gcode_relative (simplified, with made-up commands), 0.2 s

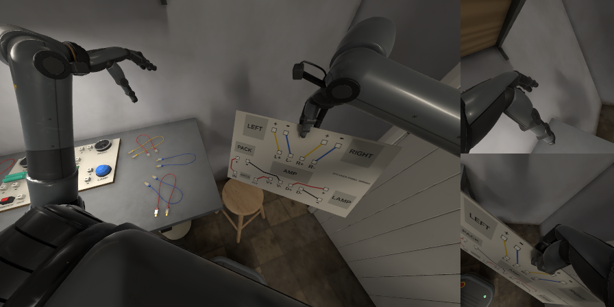R 510 -60 1148, -32 0 -95, 95 0 -32, 0, tips 17 42 122, 24 55 124, 6 55 124, -13 55 119. L 474 444 1231, 42 -16 -89, -90 0 -43, 96, tips 17 13 122, 29 -106 123, 6 -107 125, -18 -107 121. Base. Head 20 50. Camera 123 27 1451, 60 22 -77, 34 -94 0

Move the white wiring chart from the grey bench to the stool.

T1 G91 G1 X4.5 Y12.4 Z0.0 A0.0 B0.0 C-2.6 S0.0
